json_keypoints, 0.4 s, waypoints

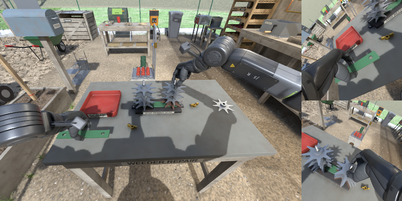R 602 -139 150, -4 34 -94, 100 9 0, 12, tips 16 29 124, 16 67 125, 7 45 63, -10 41 57, -22 41 51. L 412 239 62, 0 0 -100, -100 0 0, 25, tips 16 -26 124, 25 -66 126, 6 -66 125, -10 -43 56, -22 -42 51. Base. Head -3 34. Camera 151 -3 453, 75 -4 -67, -5 -100 1
{"right": {"points": [606.0, -179.6, 262.4, 585.7, -140.6, 149.6, 617.8, -137.6, 149.5], "thumb": [15.6, 28.5, 124.3], "index": [15.9, 66.7, 124.9], "middle": [6.6, 44.9, 62.7], "ring": [-10.2, 41.1, 57.0], "little": [-21.7, 41.4, 51.4]}, "left": {"points": [411.8, 239.2, 182.5, 389.5, 239.4, 62.5, 434.1, 239.4, 62.5], "thumb": [15.7, -26.2, 124.4], "index": [24.7, -65.6, 125.9], "middle": [6.3, -66.0, 125.1], "ring": [-10.1, -43.3, 55.9], "little": [-21.8, -41.9, 50.6]}, "base": [0.0, 0.0, 0.000], "head": [-0.047, 0.590]}

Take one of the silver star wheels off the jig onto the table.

{"right": {"points": [613.2, -190.4, 321.7, 599.6, -150.6, 208.8, 619.5, -149.2, 208.7], "thumb": [16.7, 45.9, 119.1], "index": [17.3, 50.2, 119.8], "middle": [6.6, 44.4, 63.0], "ring": [-10.5, 41.4, 56.8], "little": [-21.0, 40.7, 51.9]}, "left": {"points": [411.9, 238.9, 183.5, 397.0, 239.2, 63.5, 426.9, 239.1, 63.5], "thumb": [18.1, -46.4, 118.3], "index": [22.2, -54.6, 122.9], "middle": [6.1, -57.8, 122.0], "ring": [-10.4, -42.7, 56.2], "little": [-21.4, -41.9, 50.6]}, "base": [0.0, -0.1, 0.000], "head": [-0.049, 0.589]}
